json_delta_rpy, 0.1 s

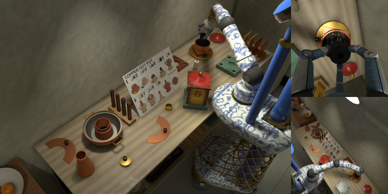R 612 -340 167, 21 3 -98, 62 -77 11, 49, tips 0 -32 146, 28 17 146, -27 17 146. Base. Camera -283 1211 1339, 48 -48 -73, -71 -70 0

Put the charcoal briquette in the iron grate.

{"arm": {"position": {"x": 0.4, "y": 0.2, "z": -9.5}, "grip": 0.24}}
